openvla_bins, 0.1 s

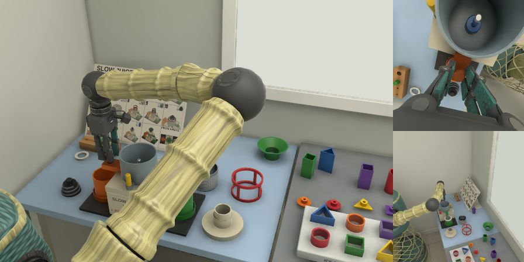R -276 68 1306, 3 85 53, -32 51 -80, 24. Base. Camera 926, -1 -85 -53

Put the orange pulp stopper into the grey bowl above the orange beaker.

128 130 129 128 128 128 3 128 128 128
